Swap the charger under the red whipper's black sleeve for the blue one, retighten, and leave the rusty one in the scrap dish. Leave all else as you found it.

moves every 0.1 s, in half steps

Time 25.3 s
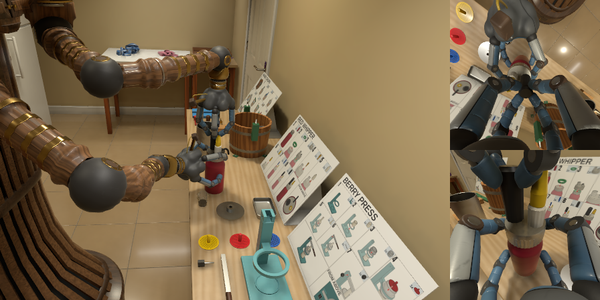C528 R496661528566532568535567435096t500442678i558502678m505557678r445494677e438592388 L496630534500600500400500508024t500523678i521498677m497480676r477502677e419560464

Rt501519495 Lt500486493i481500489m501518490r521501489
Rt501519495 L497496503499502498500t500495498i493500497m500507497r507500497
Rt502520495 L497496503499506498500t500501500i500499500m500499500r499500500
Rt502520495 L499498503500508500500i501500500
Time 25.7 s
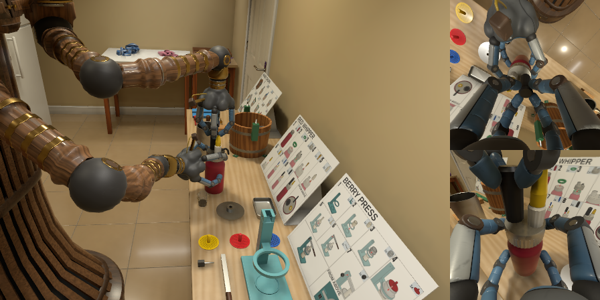C528 R496661528566532568535567434096t500442678i558502678m505557678r445494677e438592388 L496629534500600500400500510027t500525678i522499678m497478677r476502678e418560464

Rt502520495 L499498503498508501500t500501499i502500499m500499499r499500499
Rt502520495 L499498503498508501500t500501499
Rt502520495 L497498503500508500500
Rt502520494 L496496501
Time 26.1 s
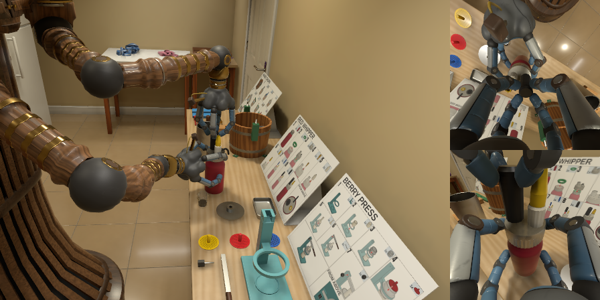C528 R496661528566532568535567434096t500442678i558502678m505557678r445494677e438592388 L496629534500600500401500515030t500527678i524498677m497477676r475502677e419560464

Rt502520494 L498492501
Rt502519495 L497488503
Rt502519495 L497484503e505484502
Rt502519495 L496480501i501500501m501498501r499500501e505484502
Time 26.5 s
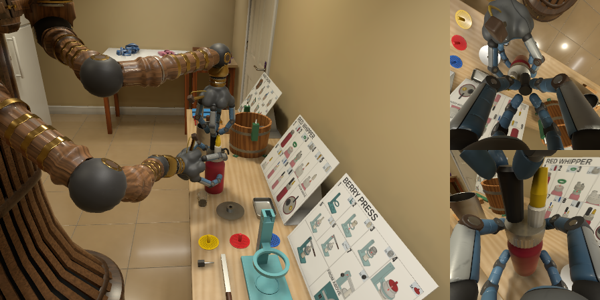C528 R496661528566532568535567435096t500442678i558502678m505557678r445494677e438592388 L496627534500600500401500517030t500527677i524498677m497477676r475502677e419558464

Rt502519495 L496478501t500501501i503501501m502496501r498499501
Rt502519495 L499486503i503501502m502495502r498498501
Rt502519495 Lt500501501i503501501r498498501
Rt502519495 Lt500501501i502501501
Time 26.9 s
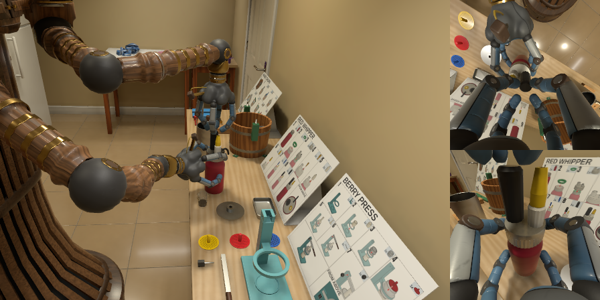C528 R496661528566532568535567435096t500442678i558502678m505557678r445494677e438592388 L496624534500600500401500516035t500528678i527499678m499473678r473501678e419557464

Rt502519495
Rt502519495 L496498501500506500500t500498500i498500500m501501500r502500500
Rt502519495 L496498501500540500500t500492499i492500500m501507500r508500500
Rt502519495 L497500503500576500500t500496500i497500500m500503500r503500500e507504506
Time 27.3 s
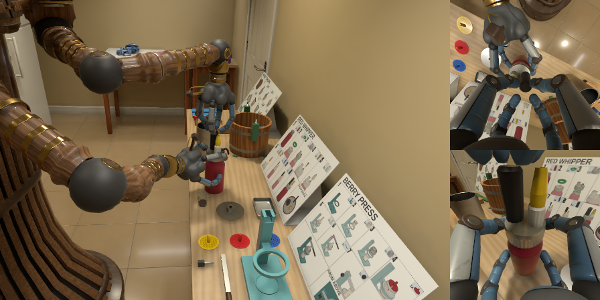C528 R496661528566532568535567435096t500442678i558502678m505557678r445494677e438592388 L496624534500600500404500530032t500525679i525500679m500474678r475500679e419557464

Rt502519495 L499500503500590500500t500492497i489500495m500511495r511500495
Rt502519495 L499498503500592500500t500499500i498500500m500501500r502500500
Rt502519495 L498498501498594501500t500497500i498500501m500502501r502500501e507508506
Rt502519495 L499500503498594501500t500498502i500500503r500500503
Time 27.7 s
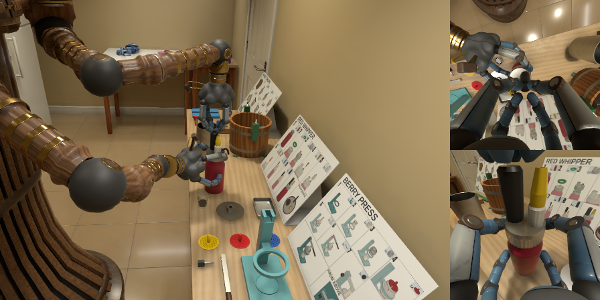C528 R496661528566532568535567435096t500442678i558502678m505557678r445494677e438592388 L496624534499600500447500585022t500521678i520500678m500479678r480500678e419559464

Rt502519495 L497500503499592498500t500497501i497500501m500503501r503500501e503504503
Rt502519495 L497500503499592498500t500497498i494500497m500505498r507500497
Rt502519495m478473491 L498498501500592500500t500486492i479500488m500520489r521500488
Rt502519495 L499502503500586500500t500500501i500500501m500501500r500500501e504514505
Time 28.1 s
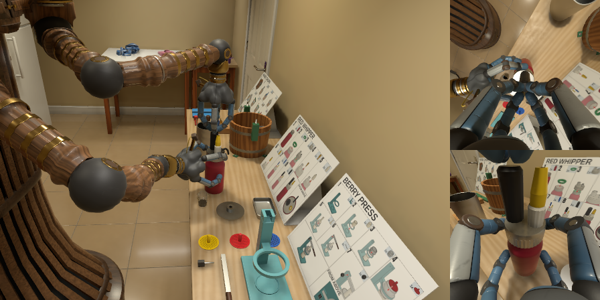C528 R496661528566532568535567434096t500442678i558502678m505557678r445494677e438592388 L496624534500600500508500600013t500516677i515500677m500483677r485500677e419561464

Rt502519495 L497512503500554500500t500504503i506500504m500496504r494500504
Rt502519495 L497522503500510500500
Rt502519495 L498518501500462500500r497500501e503504503
Rt502519495 L498518501500426500500i506500504e503496501
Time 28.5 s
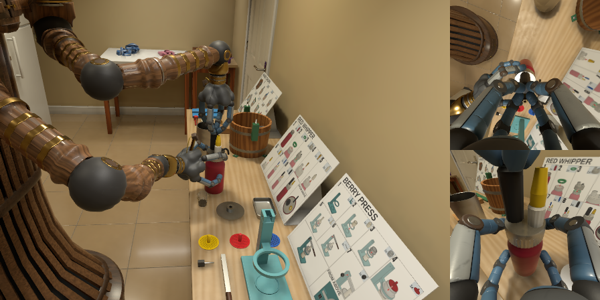C528 R496661528566532568535567434096t500442678i558502678m505557678r445494678e438592388 L496625534500600500528500596015t500517679i512501676m500483679r483500679e419561464

Rt502520494 L498516501500410500500i508499504r499500500e503500503
Rt502520495 L498516501500406500500i509499505e503500503
Rt502519495 L499516503500406500500i510498506e503502503
Rt502519495 L498516501500406500500i511498507m500499500r499500501e503502503
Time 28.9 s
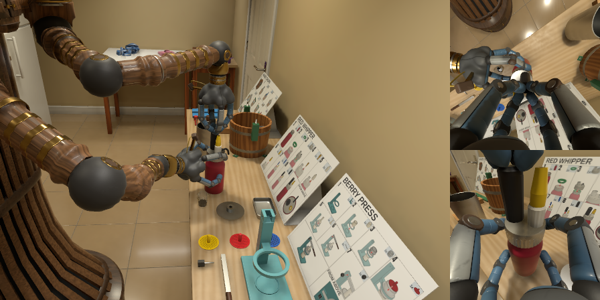C528 R496661528566532568535567434096t500442678i558502678m505557678r445494678e438592388 L496625534500600500460500592015t500517679i512501675m500483679r483500678e419559464

Rt502519495 L498516501500406500500i512498508e503496501
Rt502520495 L498516501500406500500i514498508
Rt502520495 L498516501500406500500i515498509
Rt502519495 L499516503500408500500i517497509e503502503
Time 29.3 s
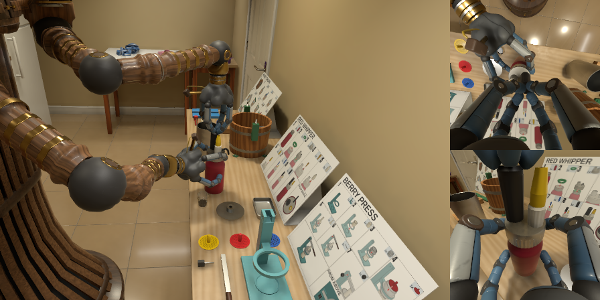C528 R496661528566532568535567434096t500442678i558502678m505557678r445494677e438592388 L496625534500600500414500551015t500517679i511501675m500482679r482500679e419558464

Rt502519495 L497516503498408501500i518497510e503500503
Rt502520495 L497516503500406500500i520497510e503502503
Rt502519495 L498518501500406500500i521497510e503504503
Rt502520494 L498518501500406500500i523497510m500501500r501500500e500504500
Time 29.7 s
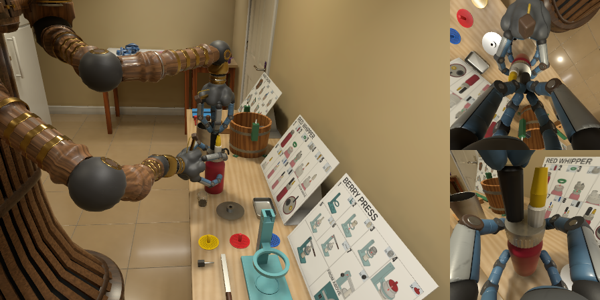C528 R496661528566532568535567434096t500442678i558502678m505557678r445494678e438592388 L496625534500600500403500474016t500517679i511500676m500482679r482500679e419556464

Rt502520494 L496518501500406500500i524497511e503502503
Rt502519495 L496518501501408502500i525497511e503504503
Rt502519495 L498518501501408502500i527498511e503506503
Rt502519495 L498518501501406502500i528498511e503506503
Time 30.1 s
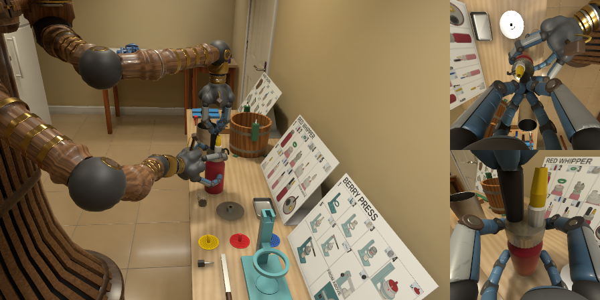C528 R496661528566532568535567434096t500442678i558502678m505557678r445494677e438592388 L496625534500600500443500418016t500517679i511500676m500482679r482499679e419554464

Rt502520494 L496518501500406500500i529498511m500501499r501501499e503504503
Rt502520494 L499518503500406500500i530498512e503504503
Rt502519495 L498518501501406502500i531498512r500501500e503508503
Rt502519495 L498518501501408502500i532498512m499501499e503508503
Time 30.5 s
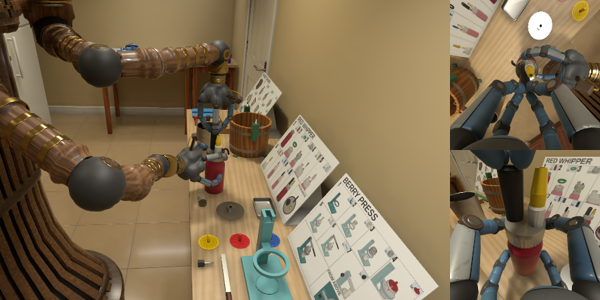C528 R496661528566532568535567434096t500442678i558502678m505557678r444494678e438592388 L496625534501600500502500400016t500517679i512499676m501482679r483500679e419553464

Rt502520495 L498518501501408502500i533499512e503508503
Rt502519495 L499518503498406501500i534499513e507510506
Rt502519495 L499518503498406501500i534499513e507510506
Rt502519495 L499518503501406502500i535500513m499502500e507508506
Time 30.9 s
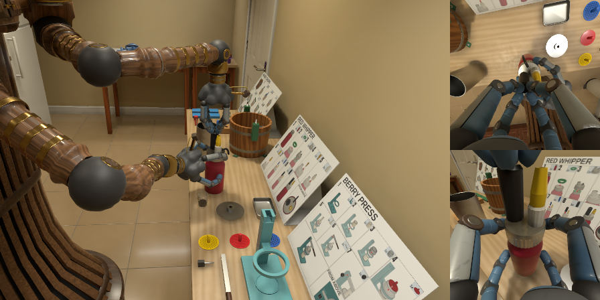C528 R496661528566532568535567434096t500442678i558502678m505557678r444494678e438592388 L496625533501600500573499431016t500517679i514499677m500482679r483500679e419552463

Rt502519495 L498520505501406502500e507508506
Rt502519495 L498520505499406503500i535501512m500501500e506504504
Rt502519495e493516494 L498520505498408501500i536501512e507506506
Rt502520495 L498520505498408501500e507510506
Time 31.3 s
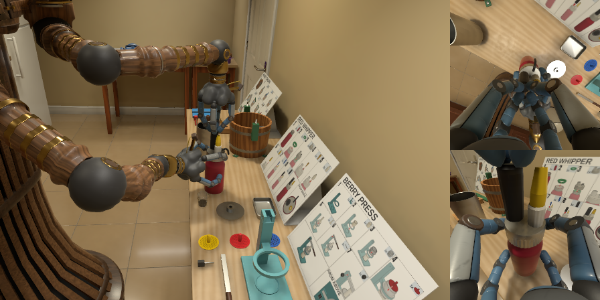C528 R496661528566532568535567434096t500442678i558502678m505557678r445494677e438592388 L496624533501600500599499486014t500517679i515499677m500483679r483500679e419551463

Rt502520495 L498522505499406503500m500499500e506506504
Rt502520495 L496522506499408503500e507506506
Rt502520495 L495522504498438501500
Rt502520494 L495524504498476501500
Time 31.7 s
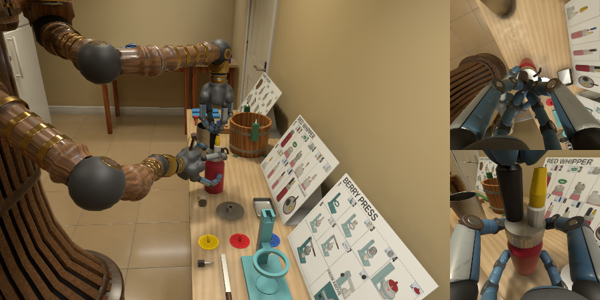C528 R496661528566532568535566434096t500442678i558501678m505557678r444495678e438592388 L497624533500600501587499550015t500517679i519501679m500483679r483500679e419551463

Rt502520494 L493524505498494501500i532498511
Rt502520494
Rt502520495 Li531498511
Rt502520495 L495514504i531498510
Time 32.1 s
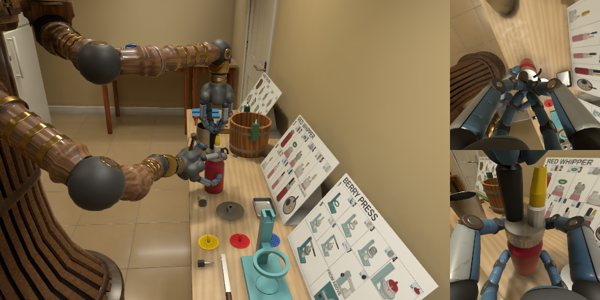C528 R496661528566532568536566434096t500441678i558501678m505557678r444495678e438592388 L496624534500600501584499554015t500517679i519501679m500483679r483500679e419551464

Rt502520494 L495504504496500500500
Rt502520494 L494504507497530499500i529498509
Rt502520494 L494506507498568501500i513498504e503500501
Rt502520495 L496498501498588501500i480500493
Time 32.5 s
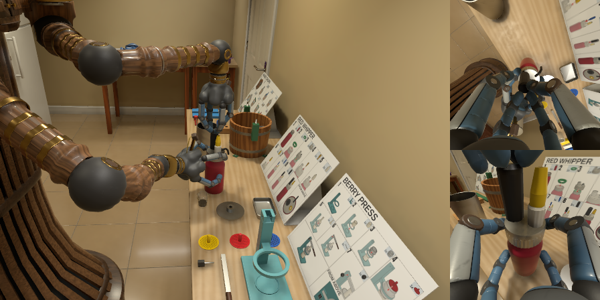C528 R496661528566532568535567434096t500442678i558501678m504557678r444494678e438592388 L496625534499600500595500531015t500517679i546499689m500483679r483500679e419551463

Rt502520495 L498496501497592499500i473501491
Rt502520495 L498498501499592498500i479501492e503502503
Rt502520495 L497500503500592500500
Rt502520495 L497498503500594500500
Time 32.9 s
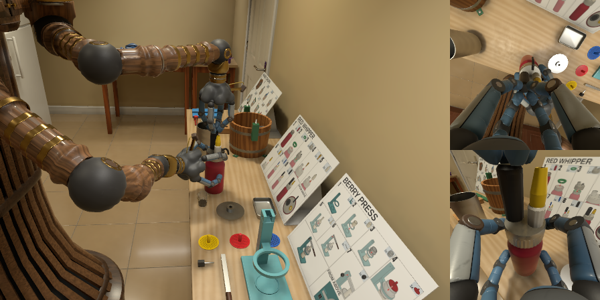C528 R496661528566532568535567434096t500442678i558501678m504557678r444495678e438592388 L496624534500600500592500461015t500518679i519500680m500483679r483500679e419551463

Rt502519495 L497500503500594500500e507508506
Rt502519494 L498500501500592500500
Rt502519495 L499500503498592501500e506500504
Rt502520495 L497500503498592501500
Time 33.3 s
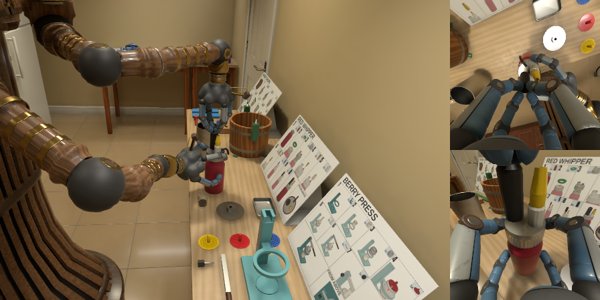C528 R496661528566532568535567434096t500442678i558501678m504557678r444495678e438592388 L496624534500600501550501414015t500517679i518500679m500483679r483500679e419552463

Rt502520495 L499500503499592498500
Rt502520495 L499500503499592498500e503504503
Rt502520494 L497500503500592500500
Rt502520495 L497498503500592500500e507506506
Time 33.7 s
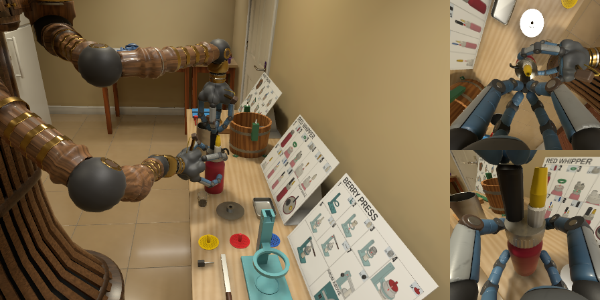C528 R496661528566532568535567434096t500442678i558501678m504557678r444495678e438592388 L496624534500600500472500404015t500517679i518500679m500483679r483500679e419553463

Rt502520495 L498500501500592500500
Rt502520494 L499500503500592500500e507504506
Rt502520494 L499500503500592500500
Rt502520495 L499498503498592501500e509504507
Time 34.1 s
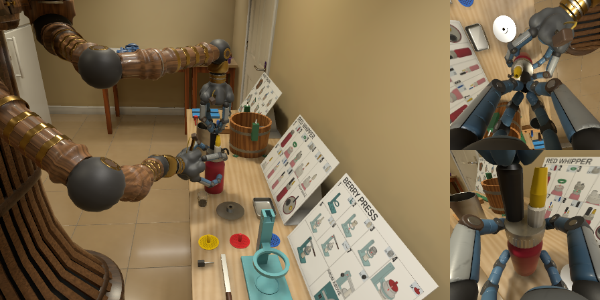C528 R496661528566532568535567435096t500442678i558501678m504557678r444495678e437592388 L496624534500600500416500446015t500517679i518500679m500483679r483500679e419554463

Rt502520495 L497500503500592500500
Rt502520495 L497500503500592500500e503506503
Rt502520494 L498498501500592500500
Rt502520495 L498498501500592500500e507506506
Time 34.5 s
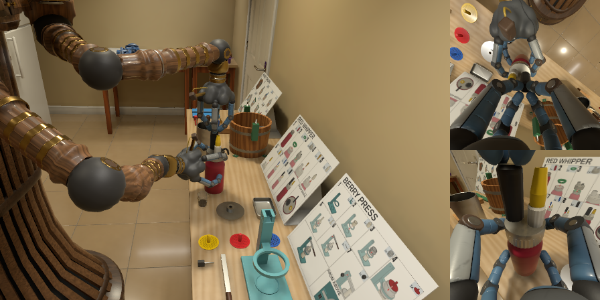C528 R496661528566532568535567434096t500442678i558501678m504557678r444495678e437592388 L496624534500600500401500515015t500517679i518500679m500483679r483500679e419555463

Rt502520495 L497500503500592500500
Rt502520495 L499500503500592500500e507508506
Rt502520494 L499500503500592500500
Rt502520494 L498500501500592500500e507506506
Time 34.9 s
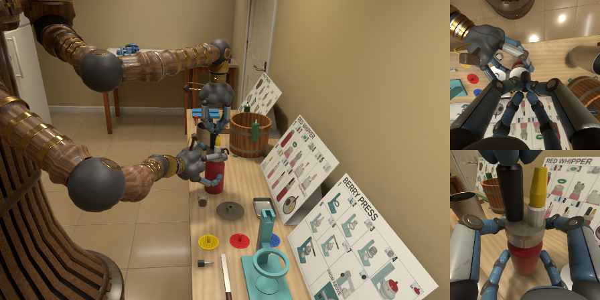C528 R496661528566532568535567434096t500442678i558501678m504557678r444495678e437592388 L496624534500600500435500576015t500517679i518500679m500483679r483500679e419556464

Rt502520495 L496500501500592500500
Rt502520495 L499498503500594500500e503506503
Rt502520495 L499498503500594500500
Rt502520494 L497498503500592500500e503506503
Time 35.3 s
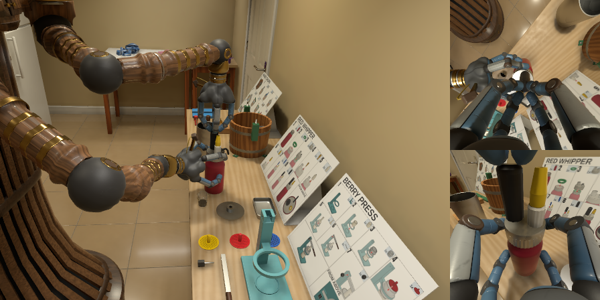C528 R496661528566532568535567434096t500442678i558501678m504557678r444495678e438592388 L496624534500600500503500600015t500517679i518500679m500483679r483500679e419558464

Rt502520494 L497500503500590500500
Rt502520494 L498506501500566500500
Rt502520495 L499516503500528500500
Rt502520495 L497516503500482500500
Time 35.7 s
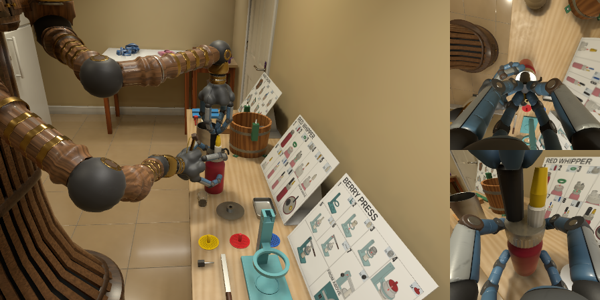C528 R496661528566532568535567434096t500442678i558501678m504557678r444495678e438592388 L496625534500600501549500587015t500517679i518500679m500483679r483500679e419560464

Rt502520494 L499512503499436498500e506492504
Rt502520494 L498510501499412498500i499500500
Rt502520494 L496510501498406501500
Rt502520495 L498510501498404501500e506496504
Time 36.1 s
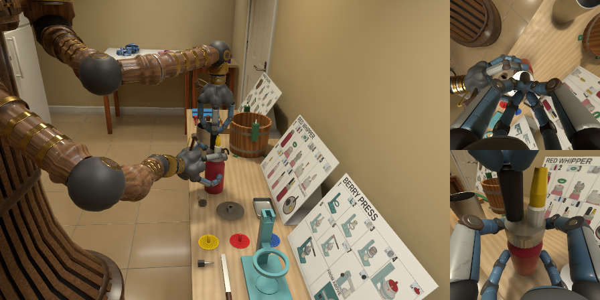C528 R496661528566532568535567434096t500442678i558501678m504557678r444495678e438592388 L496625534500600500493500600015t500517679i518500679m501483679r483500679e419558464

Rt502520494 L499510503500404500500e506494504
Rt502520495 L496510501500404500500t500500501e503500503
Rt502520495 L498510501498404501500m499500501r499500500e503496501
Rt502520494 L498510501498406501500i498499500e506496504
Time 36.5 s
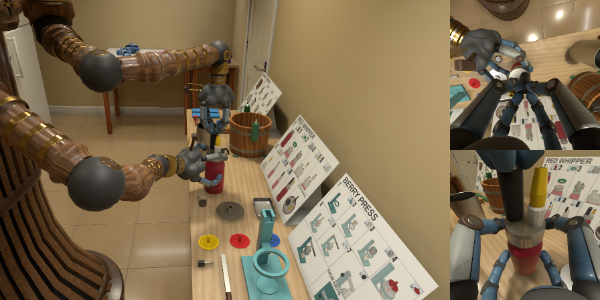C528 R496661528566532568535567434096t500442678i558501678m504557678r444495678e438592388 L496625534500600500435500576015t500517679i518500679m500483679r483500679e419556464

Rt502520494 L498510501500406500500e503502503
Rt502520494 L498510501500404500500e503500503
Rt502520495 L498510501500404500500i499499499e503502503
Rt502520495 L498510501500406500500e503502503
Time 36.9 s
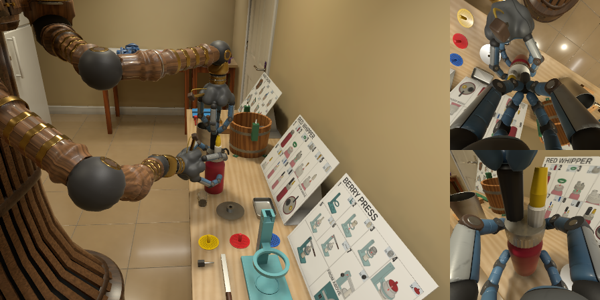C528 R496661528566532568535567434096t500442678i558501678m504557678r444495678e438592388 L496625534500600500401500514015t500517679i517500679m500483679r482500679e419554464

Rt502520494 L498510501500406500500r501501500e503500503
Rt502520494 L498510501499404498500e503500503
Rt502520494 L498510501499404498500e503502503
Rt502520495 L498510501498406501500e506498504
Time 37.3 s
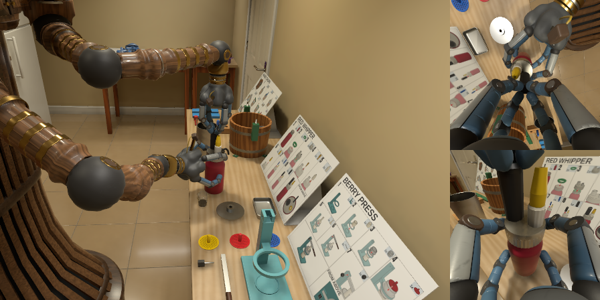C528 R496661528566532568535567434096t500442678i558501678m504557678r444495678e438592388 L496625534500600501416500445015t500517679i517500679m500483679r482500679e419553463

Rt502520495 L498510501498406501500t500501500i499500500e506496504
Rt502520495 L498510501500404500500e503504503
Rt502520494 L498510501500404500500m500500499e500504500
Rt502520494 L498510501500406500500r501501500e503504503
